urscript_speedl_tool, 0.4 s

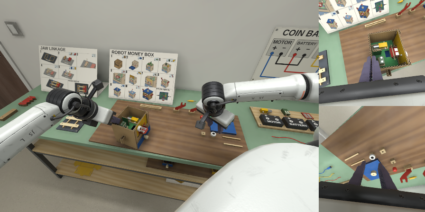R 248 475 419, 35 89 29, -63 -1 78, 42. L -185 438 423, 23 82 52, 92 0 -40, 3. Base. Head -39 40. Camera 558, 0 64 77, 100 0 0

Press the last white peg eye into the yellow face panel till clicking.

speedl(in_tool([0.001, 0.001, 0.012, -0.03, -0.11, -0.09]), a=5) # right
rq_move(172) # right
speedl(in_tool([0.000, 0.000, 0.000, 0.00, 0.00, 0.00]), a=5) # left
rq_move(255) # left
set_base([0.000, 0.000, 0.000])
set_head([0.00, 0.00])
